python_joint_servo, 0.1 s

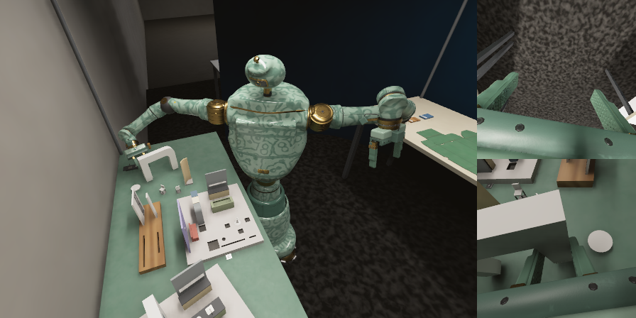R joints 97 109 -125 58 -54 97 -151, 208 -657 97, 47 56 -68, 76 -64 0, 37. L joints 65 97 -20 126 162 -149 129, 313 452 367, 20 16 -97, -60 80 0, 110. Torso joints 327. Base. Camera 1063 97 908, -76 -19 -62, -21 98 -5
right.servo_j([1.701, 1.900, -2.175, 1.015, -0.947, 1.699, -2.634])
right.gripper.move(0.037)
left.servo_j([1.141, 1.688, -0.355, 2.192, 2.834, -2.595, 2.247])
left.gripper.move(0.110)
torso.move(0.327)
base.move(0.000, 0.000, 0.000)

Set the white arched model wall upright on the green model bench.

right.servo_j([1.718, 1.881, -2.216, 0.982, -0.924, 1.727, -2.665])
right.gripper.move(0.000)
left.servo_j([1.144, 1.689, -0.359, 2.192, 2.831, -2.592, 2.244])
